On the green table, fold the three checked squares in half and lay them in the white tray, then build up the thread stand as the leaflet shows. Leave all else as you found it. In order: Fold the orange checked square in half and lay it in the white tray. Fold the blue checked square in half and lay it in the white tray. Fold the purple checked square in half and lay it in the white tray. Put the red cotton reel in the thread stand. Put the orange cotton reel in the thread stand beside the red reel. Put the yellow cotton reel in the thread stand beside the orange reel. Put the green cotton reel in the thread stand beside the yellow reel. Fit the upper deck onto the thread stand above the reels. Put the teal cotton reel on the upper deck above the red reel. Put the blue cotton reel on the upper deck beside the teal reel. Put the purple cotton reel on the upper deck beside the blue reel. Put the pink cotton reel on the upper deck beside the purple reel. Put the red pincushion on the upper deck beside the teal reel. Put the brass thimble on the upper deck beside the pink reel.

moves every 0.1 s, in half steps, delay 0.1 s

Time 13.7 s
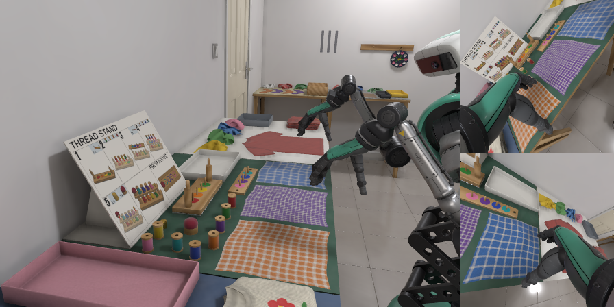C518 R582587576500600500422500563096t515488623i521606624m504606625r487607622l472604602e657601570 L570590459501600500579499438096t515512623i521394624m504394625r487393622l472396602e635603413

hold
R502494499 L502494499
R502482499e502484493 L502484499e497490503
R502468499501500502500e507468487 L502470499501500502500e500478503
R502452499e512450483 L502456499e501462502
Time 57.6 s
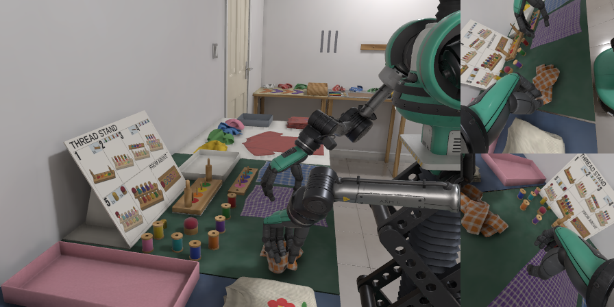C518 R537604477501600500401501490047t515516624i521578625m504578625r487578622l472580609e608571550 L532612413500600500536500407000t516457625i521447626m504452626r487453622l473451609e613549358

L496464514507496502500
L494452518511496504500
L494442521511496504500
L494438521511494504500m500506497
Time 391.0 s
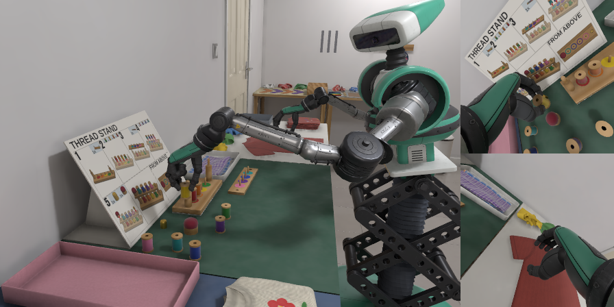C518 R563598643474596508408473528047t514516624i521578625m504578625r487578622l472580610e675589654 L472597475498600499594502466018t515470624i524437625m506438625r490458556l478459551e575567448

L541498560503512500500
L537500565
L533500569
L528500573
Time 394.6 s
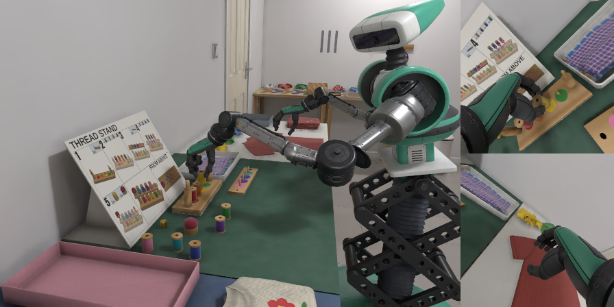C518 R563598643474596508408473528047t514516624i521578625m504578625r487578622l472580610e675590654 L479608525497600500591502459018t515471624i523437625m507438625r490458556l478459551e568577465

L500508500
L501510502
L500508500
L500510500
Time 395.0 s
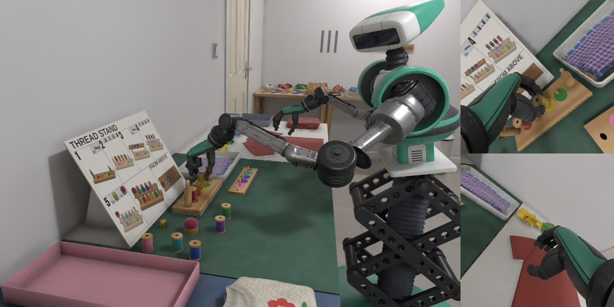C518 R563598643474596508408473528047t514516624i521578625m504578625r487578622l472580610e675590654 L478610525497600500591503459018t515471624i524437625m507438625r490458556l478459551e568578465

L500510500
L502510499
L500508500
L500506500
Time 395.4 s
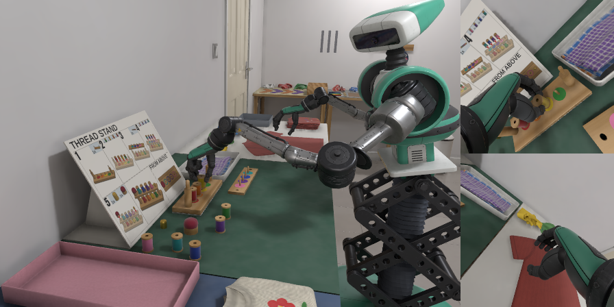C518 R563598643474596508408473528047t514516624i521578625m504578625r487578622l472580610e675590654 L479612525498600500591502459018t515471624i525437625m507438625r490458556l478459551e569578465

L500506500
L502504499
L502504499
L500504500
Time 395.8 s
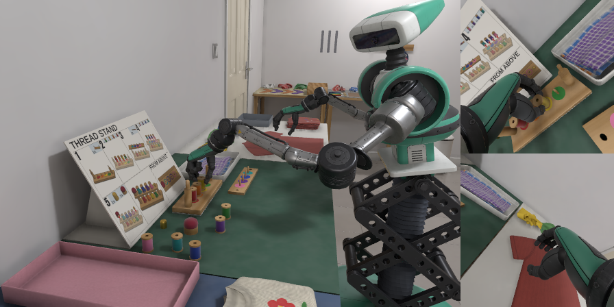C518 R563598643474596508408473528047t514516624i521578625m504578625r487578622l472580610e675590654 L479613525497600500591502459018t515471624i525437625m507438625r490458556l478459551e569579465

L500504500
hold
hold
Lt503476492i497512496
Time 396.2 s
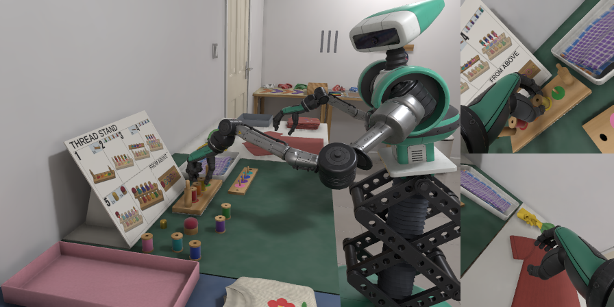C518 R563598643474596508408473528047t514516624i521578625m504578625r487578622l472580610e675590654 L479614525497600500591503459018t515471624i525437625m507438625r490458556l478459551e569579465

hold
hold
L500502500t501487496i499506498m500506497
Lt499500500i501500500m501500500
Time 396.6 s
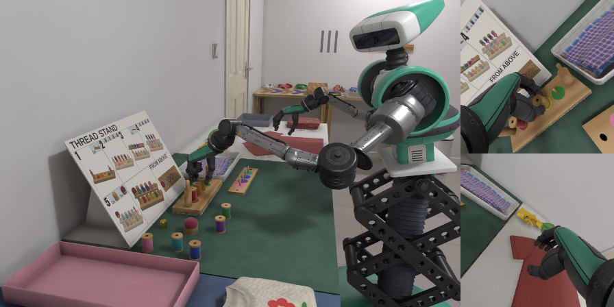C518 R563598643474596508408473528047t514516624i521578625m504578625r487578622l472580610e675590654 L479614525497600500591503459018t516471624i524437625m506438625r490458556l478459551e569579465

Lt499501500i501499500m500499500
Lt500501500i500499500m500498500
Lt500501500i500498500m500498500
Lt500502500i500497500m500497500
